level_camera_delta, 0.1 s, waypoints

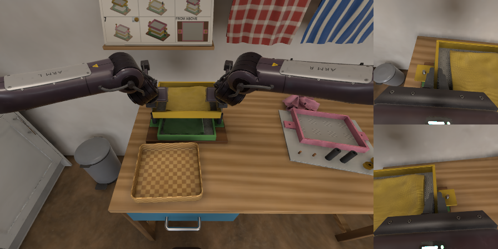R 123 409 528, 1 67 74, 100 0 -1, 8. L -121 410 529, 0 68 74, 100 0 0, 8. Base. Head 0 47. Camera 594, 0 73 68, 100 0 0

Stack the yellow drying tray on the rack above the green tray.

R500508499501500500492 L500507500500499500492 B500501500 E501502
